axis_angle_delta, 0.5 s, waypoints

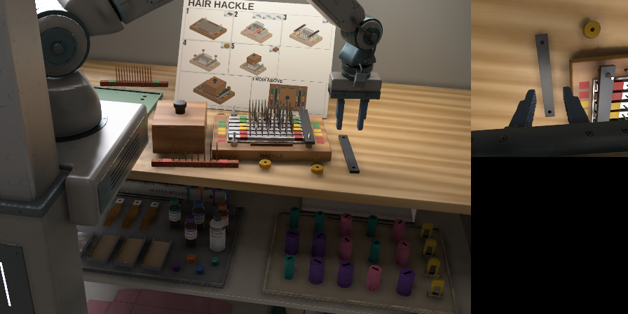R 422 -536 85, 0 0 -100, -16 99 0, 38. Base. Camera -883 -466 716, 86 13 -49, 16 -99 2

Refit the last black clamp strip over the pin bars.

position: -0.2 -0.8 0.0; rotation: -0.35 -0.87 -0.36 0.3
base: 0.0 0.0 0.1
